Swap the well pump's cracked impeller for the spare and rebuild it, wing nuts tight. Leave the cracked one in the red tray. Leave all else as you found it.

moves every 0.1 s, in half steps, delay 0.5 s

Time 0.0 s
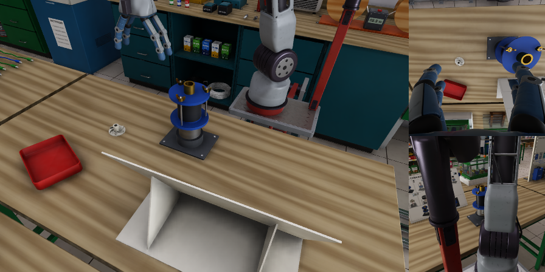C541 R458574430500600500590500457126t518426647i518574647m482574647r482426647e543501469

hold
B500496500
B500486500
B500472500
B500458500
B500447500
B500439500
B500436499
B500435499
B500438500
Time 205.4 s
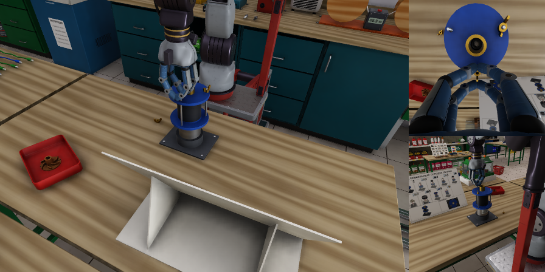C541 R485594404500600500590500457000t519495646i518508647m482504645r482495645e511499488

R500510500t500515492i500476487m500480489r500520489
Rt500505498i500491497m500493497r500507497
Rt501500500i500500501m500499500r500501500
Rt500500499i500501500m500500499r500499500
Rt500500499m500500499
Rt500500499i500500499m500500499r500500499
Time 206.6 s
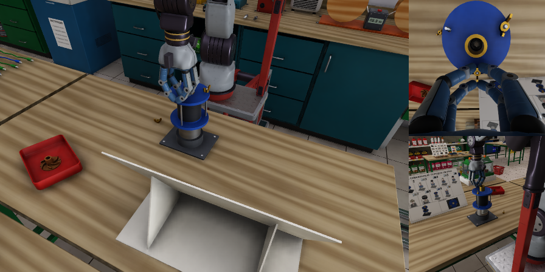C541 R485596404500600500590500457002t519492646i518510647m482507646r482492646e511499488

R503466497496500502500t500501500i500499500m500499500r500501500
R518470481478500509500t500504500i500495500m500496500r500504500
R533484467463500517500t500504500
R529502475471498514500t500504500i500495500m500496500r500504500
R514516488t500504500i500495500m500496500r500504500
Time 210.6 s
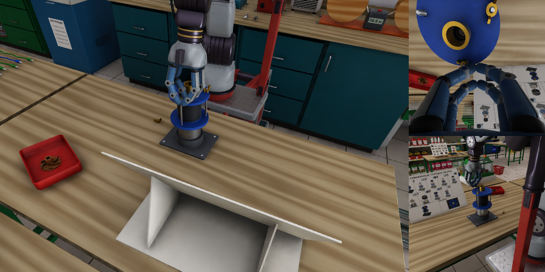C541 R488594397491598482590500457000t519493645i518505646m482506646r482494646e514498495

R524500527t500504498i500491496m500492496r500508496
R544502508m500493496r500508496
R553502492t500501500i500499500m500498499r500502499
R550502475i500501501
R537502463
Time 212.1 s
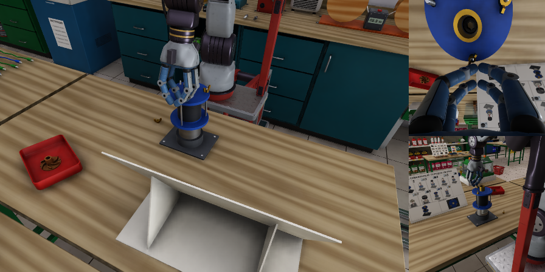C541 R483595397492598481590500457000t518495644i518510647m482508646r482492646e513498493

R555504496t500506497i500486494m500487494r500513494
R556504486t500509495i500487494m500483492r500517492
R543504480t500505498i500502501m500493497r500507497
R527500476
R519490482t500513496m500492497r500508497
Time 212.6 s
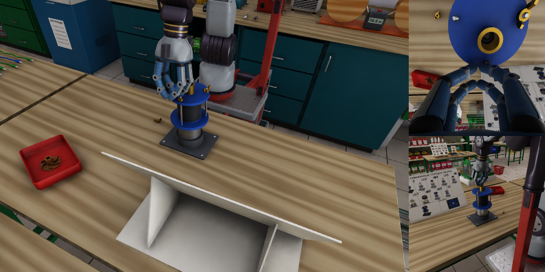C541 R481594404491598480590499456000t519494646i518510646m482507646r482493646e514498499

R511482488500506497500t499518495i500507504
R496484502504536496500t499517494i500501500m500490496r500510496
R476492514511566491500i500498499
R467496518514584485500t500507496i500495497m500489495r500511495
R468498520511580485500t500508496i500493497m500487494r500513494
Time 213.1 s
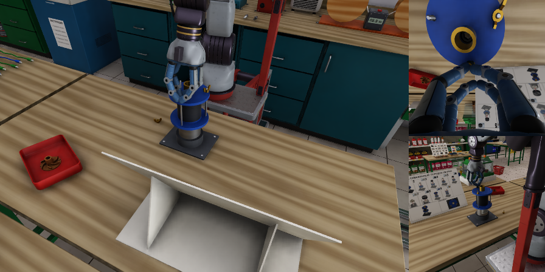C541 R488594400490598482590501457002t520479650i518497641m482506646r482494646e514498497

R481500512507548493500t500509496i500492497m500486494r500514494
R493500505503516497500t500510496i500491497m500485493r500515493
Rt500504498i500499500m500493497r500507497
Rt500502499i500501501m500496498r500504498
R493500505501516496500
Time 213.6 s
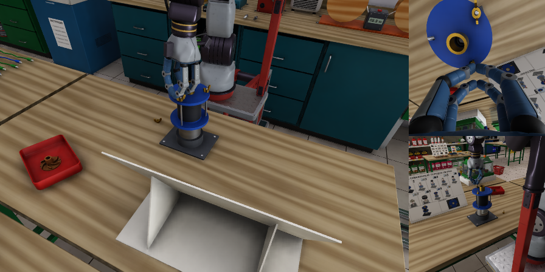C541 R485591402492599493562499421000t519493646i518504644m482506646r482494646e513498493

R479500514504550490500t500502499
R474500517505562488500
R485500511504540493500m500496498r500504498
hold
hold
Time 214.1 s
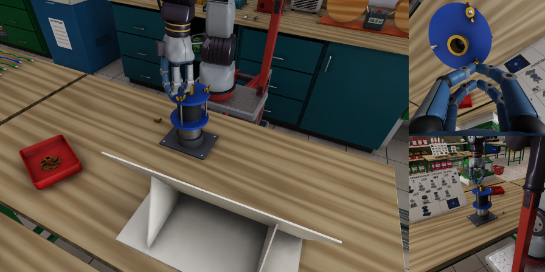C541 R483591403494600496550500413000t519493646i518506645m482506646r482494646e512498491

hold
R507500498500460500500
R513502498500420500500t500503499
R515504498500400500500
R515504498500398500500
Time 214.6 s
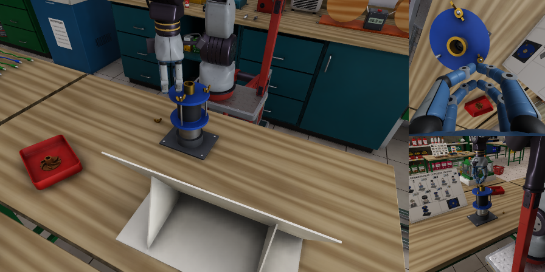C541 R480591406500600500520500402000t519493646i518506645m482506646r482493646e511499490

R515504498500398500500
R515504498500400500500
R515506498500400500500
R514506499500406500500
R510510501500438500500m500497498
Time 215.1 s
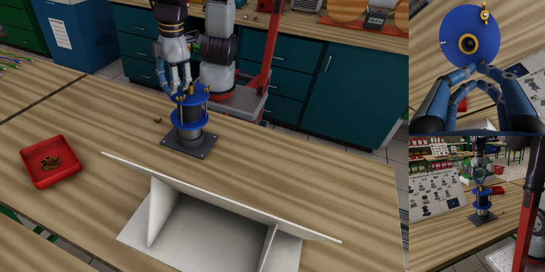C541 R482591405500600500567500426000t519493647i518506645m482506646r482493646e511499490

R503516500500478500500
R500518500500514500500r500503498
R500514500500542500500i500498499
R500508500500576500500i500498500
R500504500500604500500
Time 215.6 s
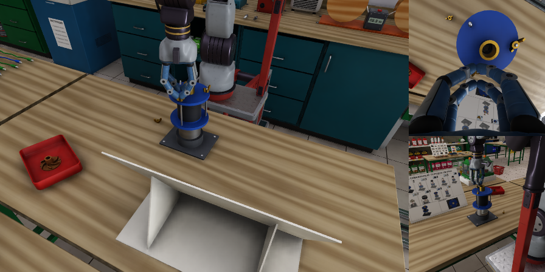C541 R486593405500600499600500503000t519493647i518506645m482506646r482493646e512499490

R500500500500616500500i500499500
R500498500500618500500
R500500500500620500500
R500500500499620499500
R500500500499620499500
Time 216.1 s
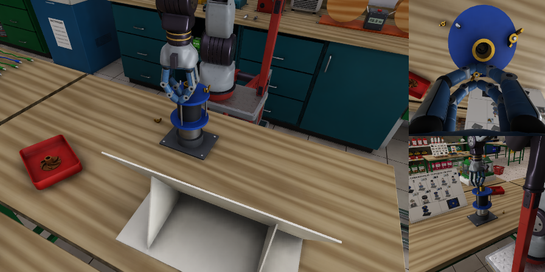C541 R486596405500600500595500469000t519493647i518506645m482506646r482493646e512499489

R500500500500620500500
R500500500500620500500
R500500500500620500500
R500500500500620500500
R501500499500620500500
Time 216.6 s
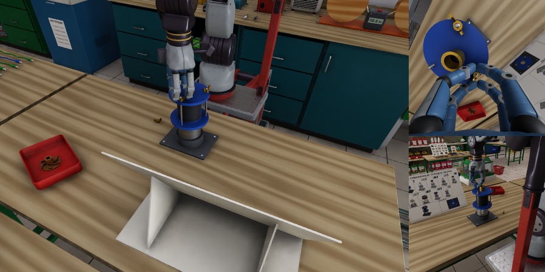C541 R486596405500600500520500402000t519493647i518505645m482506646r482493646e512499489

R500500500500620500500
R500500500500620500500
R501502501499620501500
R503502500499620501500
R501500499499620499500
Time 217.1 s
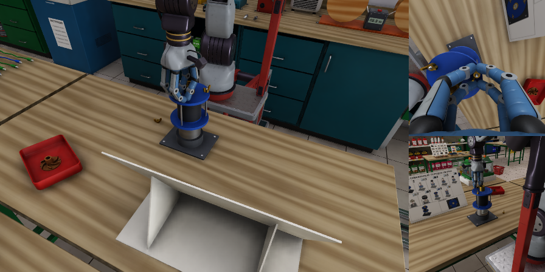C541 R486596405500600500431500427000t519493647i518506645m482506646r482493646e511499489

R500500500499620499500
R500500500500620500500
R500500500500620500500
R500500500500620500500
R500500500500614500500
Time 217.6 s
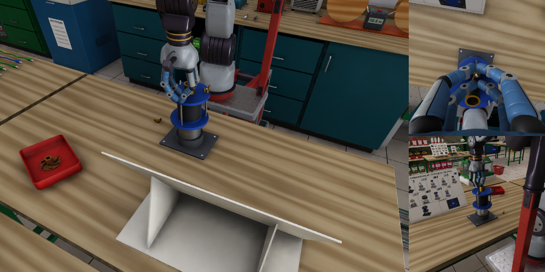C541 R486596405500600500406500535000t519493647i518506645m482507646r482495645e512499489

R503502500500574500500m500498499r500502499
R500502500499530501500m500498499
hold
R500502500500502500500r500501500
hold
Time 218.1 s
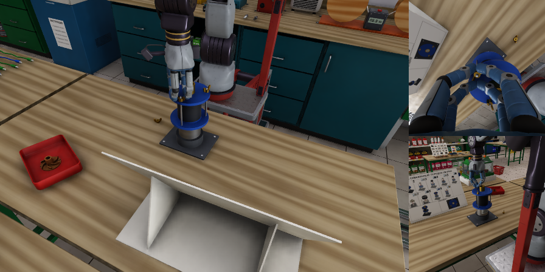C541 R486596405500600500484500599000t519493647i518506645m482505645r482494645e511499489

R500498500
R500482500m500497499
R500464500500494500500m500498499r500500499
R497454506500460500500t500501499i500501500m500501499r500498500
R491458513500422500500t500497500i500505501m500506501r500493501
R480466525500398500500t500494500i500507501m500510501r500490501
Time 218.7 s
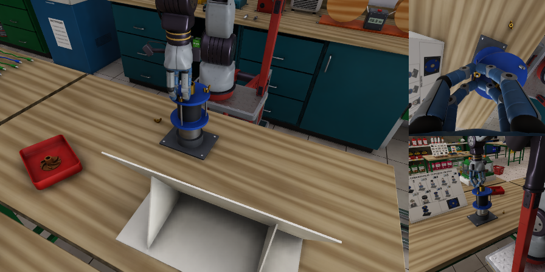C541 R486596405500600500507500600000t519493647i518505645m482507646r482495645e512499489

R472474537501388501500i500506501m500508501
R467482545501386501500m500504500r500496500
R464488548500386500500
R464496548500388500500m500499500r500501500
R464504548501388501500
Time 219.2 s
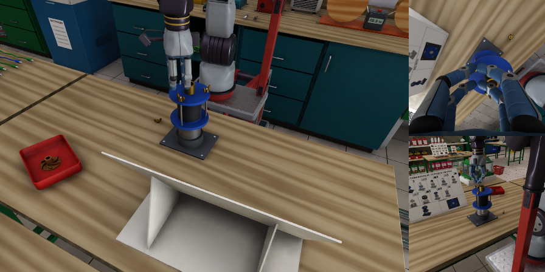C541 R485587407500600500471500596001t519491646i518509646m482510646r482490646e512498492

R465512547501388501500
R465520547501388501500m500499500r500501500
R468526544501388501500m500499500
R469534540501386501500
R472540537500386500500m500499500r500501500
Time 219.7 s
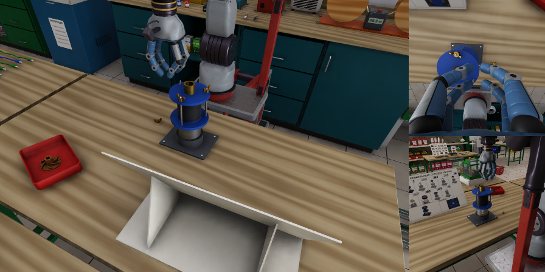C541 R476584418500600499404500527010t519487647i518513646m482516646r482484646e515498501

R476546535501384499500
R477550531501382501500
R478554526501382501500
R481566526501400501500
R483584525500426500500
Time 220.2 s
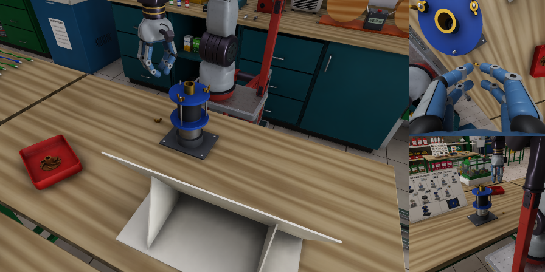C541 R468590429500600500425500434010t519487647i518513646m482514646r482485646e516497505

R484600523500456500500
R485616519
R489616515
R493606510
R497584506
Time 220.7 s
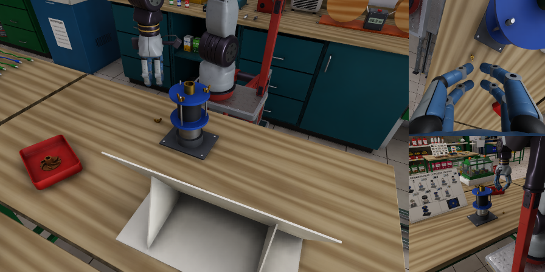C541 R462605437500600500511500401010t519487647i518513646m482514646r482486646e514497502

R499564501
R501538501
R500516500
hold
R500500500
